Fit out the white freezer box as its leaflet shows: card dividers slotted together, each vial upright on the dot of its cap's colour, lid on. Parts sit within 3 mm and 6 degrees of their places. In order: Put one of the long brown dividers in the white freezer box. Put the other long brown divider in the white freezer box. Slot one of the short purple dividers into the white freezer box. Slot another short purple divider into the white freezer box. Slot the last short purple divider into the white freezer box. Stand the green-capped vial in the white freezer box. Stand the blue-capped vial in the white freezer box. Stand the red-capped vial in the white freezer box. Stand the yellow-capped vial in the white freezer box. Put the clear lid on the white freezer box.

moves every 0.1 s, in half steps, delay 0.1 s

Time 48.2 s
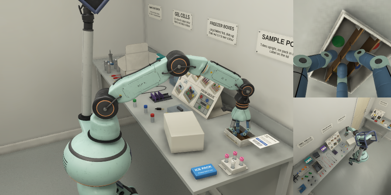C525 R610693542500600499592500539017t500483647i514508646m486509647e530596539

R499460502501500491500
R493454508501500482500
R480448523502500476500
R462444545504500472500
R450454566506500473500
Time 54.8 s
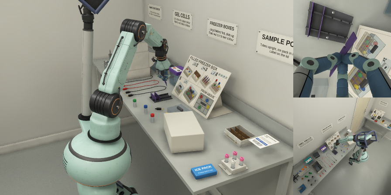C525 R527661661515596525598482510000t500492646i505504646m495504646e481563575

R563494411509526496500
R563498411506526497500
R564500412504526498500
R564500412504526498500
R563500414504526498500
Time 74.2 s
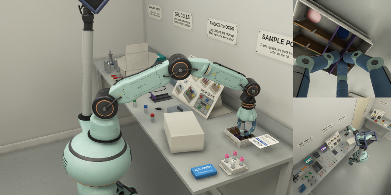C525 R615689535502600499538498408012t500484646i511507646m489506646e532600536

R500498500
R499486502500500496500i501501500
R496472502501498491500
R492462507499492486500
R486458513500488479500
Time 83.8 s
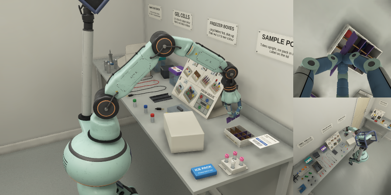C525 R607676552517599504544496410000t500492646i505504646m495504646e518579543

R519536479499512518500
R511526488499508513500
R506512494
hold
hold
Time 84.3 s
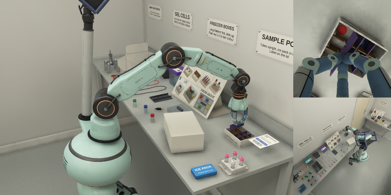C525 R610682549507600503538500407000t500492646i505504646m495504646e525588542

hold
R499504502498502499500
R497510501497504498500
R497510501
R497510501
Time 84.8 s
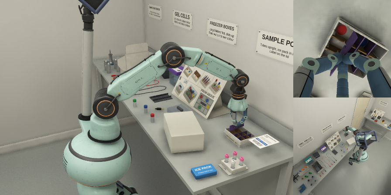C525 R609683549508600501536498407000t500492646i505504646m495504646e525587542

R500508500
R500506500
R498504499
hold
R498500499499500502500
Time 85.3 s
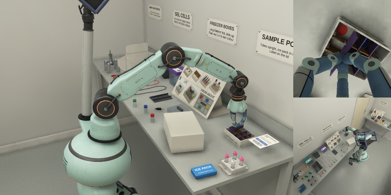C525 R609684549508600501536498407000t500492646i505504646m495504646e525588542

R500500500498500503500
R502504501499500506500
R502504501498500508500
R503506502496500507500
R502506501497500505500
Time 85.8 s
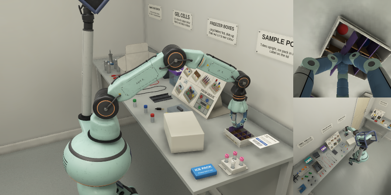C525 R609685549503600499536498407000t500492646i505504646m495504646e527592543

R502508501
R502510501
R500514500
R500514500
R500512500
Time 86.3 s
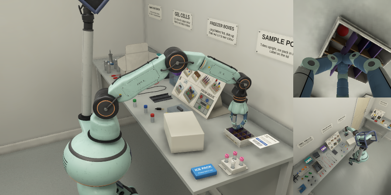C525 R609688549501600498536498407000t500492646i505504646m495504646e528594543

R500508500
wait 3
R500500500t500511494i487492491m513492491
Rt500501500i499500500m501500500
Rt500498500i502501500m498501500
Rt500496500i503501500m497501500
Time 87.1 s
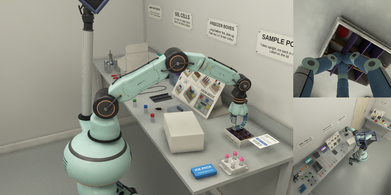C525 R609689549501600498536498407001t500491647i507506647m494506647e529594543

Rt500490499i508504499m491504499
Rt500484499i512506500m487506500
Rt500489499
Rt500495500
Ri503501500
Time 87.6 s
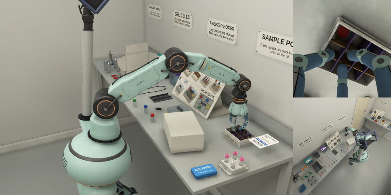C525 R609689549501600498536498407029t500476646i518511646m482511646e529594543

hold
R499490502t500501500i501500500
R496474502500498500500
R490458510500492500500
R479448520501486503500
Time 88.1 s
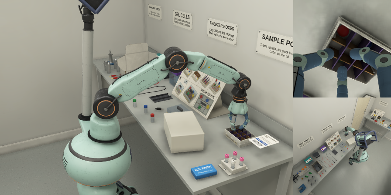C525 R609686549501600498538498407031t500476646i520512646m480512647e527591543

R462448538501482503500
R443460555500480500500
R430472568500478500500
R426486575499478502500
R428496581499476502500
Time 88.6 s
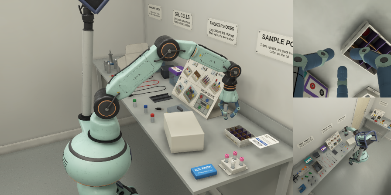C525 R595675563501600499554498416031t500477646i520512646m480512647e515577550

R431500583501476503500
R431500583502478501500
R430500582502478501500
R429498579501478503500
R429498579501476503500
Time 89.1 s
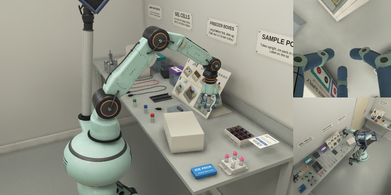C525 R576675586501600499571498429031t500477646i520512646m480512647e505570558

R425500577502476501500
R422500575502478501500
R421500570500478500500
R416500565500476500500
R412500560501476503500
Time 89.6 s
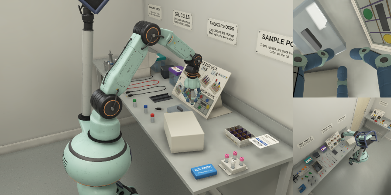C525 R555675606501600499585498447031t500477646i520512646m480512647e494565564

R408498555501478503500
R407500550502478501500
R403500548502476501500
R403500543501478503500
R404500539501478503500
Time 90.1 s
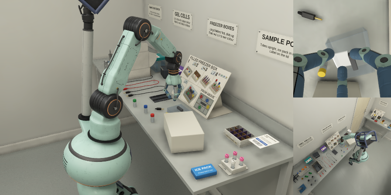C525 R529675620501600499594499466031t500477646i520512646m480512647e484560567

R400500537501476503500
R398498536500476500500
R397500538500478500500
R399500539501478503500
R403502541501478503500
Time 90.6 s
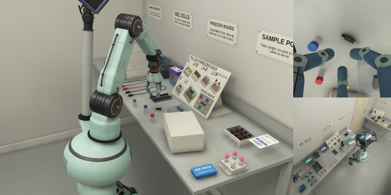C525 R502675631501600499599499488031t500477646i520512646m480512647e474558569

R406504543501478503500
R411508543501478503500
R423514541502480501500
R441520535502484501500
R458522524501488503500
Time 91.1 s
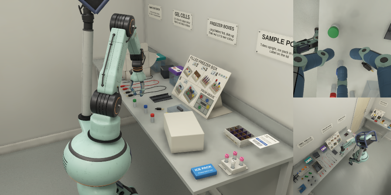C525 R478677642501600500600499507031t500477646i520512646m480512647e468560577

R475516516501492503500
hold
R499502502500500500500
hold
hold
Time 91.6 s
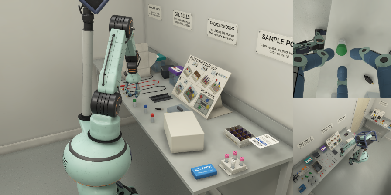C525 R473680645500600500599500512031t500477646i520512646m480512647e467561580

R502512497
R501524494
R500530496
R501528498
R500524500
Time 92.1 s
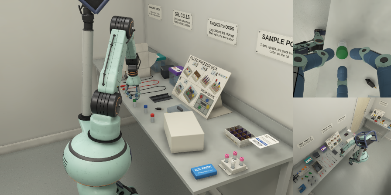C525 R474686644500600500599500512031t500477646i520512646m480512647e468563582

R500520500
R498512499
R500504500
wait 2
Rt500504500i496498500m504497500
hold
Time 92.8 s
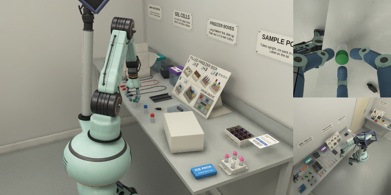C525 R474689644500600500599500512029t500478646i520511647m481512647e468564584

Rt500504500i496498500m504497500
Rt500504500i496497500m505497500
Rt500504500i496497500m505497500
Rt500499500i500499500m505497500
Rt500503499i496497498m504498498
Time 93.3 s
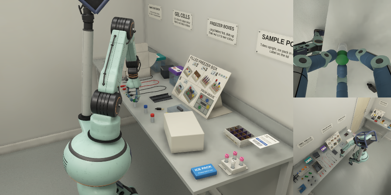C525 R474688644500600500599500512019t500481647i516509647m486508648e468564584

Rt500507497i490495495m509495495
Rt500512495i485493492m513493492
Ri486492492
R500498500
R500482500
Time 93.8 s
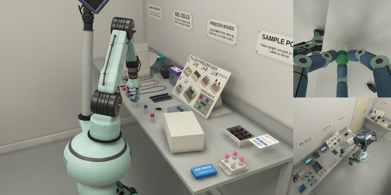C525 R474689644500600500599500512017t500483646i515508646m487508647e468564584

R505466499500504500500
R518450492500510500500
R533442487500514500500
R559448478500518500500
R582462474500520500500
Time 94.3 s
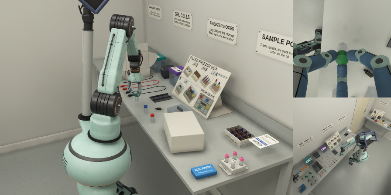C525 R481676641500600500600500502017t500483646i515508646m487508647e469559575

R598478474500522500500
R604492477498522499500
R606498480498520499500
R604500484498518499500
R606500485500520500500t500511495m512492493
